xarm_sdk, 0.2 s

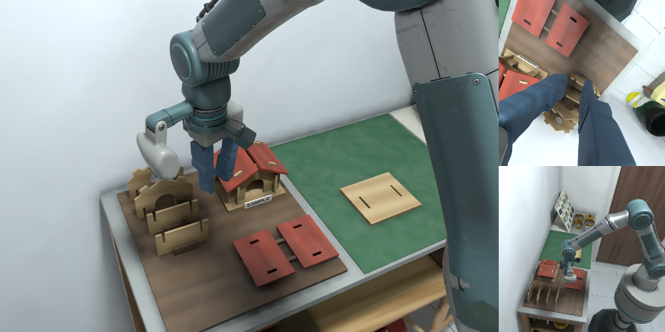R 497 247 221, 0 -1 -100, -58 82 0, 23. Base. Camera -72 282 778, 73 -13 -67, -14 -99 5
arm.set_servo_cartesian([497.4, 247.3, 221.3, -179.8, -0.4, -144.8])
arm.set_gripper_position(217)
base.move(0.0, 0.0, 0.0)

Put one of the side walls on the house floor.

arm.set_servo_cartesian([500.9, 253.7, 212.8, -179.8, 0.0, -135.3])
